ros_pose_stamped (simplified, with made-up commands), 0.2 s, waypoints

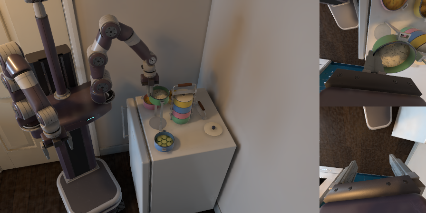R 321 -137 283, 0 0 -100, 0 100 0, 94. L 170 425 254, 14 -6 -99, 34 94 -1, 4. Base. Camera 1173 -200 1303, -59 41 -70, 54 84 4
right_pose: {position: {x: 0.3212, y: -0.1367, z: 0.2831}, orientation: {x: 0.000, y: -1.000, z: 0.000, w: 0.001}}
right_gripper: {position: 0.0940}
left_pose: {position: {x: 0.1702, y: 0.4252, z: 0.2544}, orientation: {x: 0.172, y: 0.982, z: -0.017, w: 0.075}}
left_gripper: {position: 0.0040}
base: {forward: 0.0000, left: 0.0000, turn_left: 0.000}

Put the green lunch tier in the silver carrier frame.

right_pose: {position: {x: 0.3210, y: -0.1370, z: 0.2831}, orientation: {x: 0.000, y: -1.000, z: 0.000, w: 0.000}}
left_pose: {position: {x: 0.1700, y: 0.4248, z: 0.2483}, orientation: {x: 0.172, y: 0.982, z: -0.015, w: 0.075}}
left_gripper: {position: 0.0004}
base: {forward: -0.0001, left: 0.0001, turn_left: 0.000}
